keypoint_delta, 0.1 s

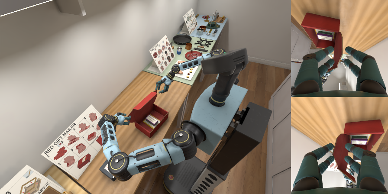R 61 855 877, -59 77 -25, 58 18 -80, 26, tips 19 -21 131, 19 21 131, -19 21 131, -19 -21 131. L -194 849 600, 38 71 59, -86 5 50, 26, tips 18 21 131, 19 -21 131, -19 -21 131, -19 21 131. Base. Camera 1059, -5 73 69, 100 7 0

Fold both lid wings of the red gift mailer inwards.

R478501533518497443517477453i500501500m500501500r500500500 L500500501499501499499501499t500500500i500500500m500500500r500500500 B500500500
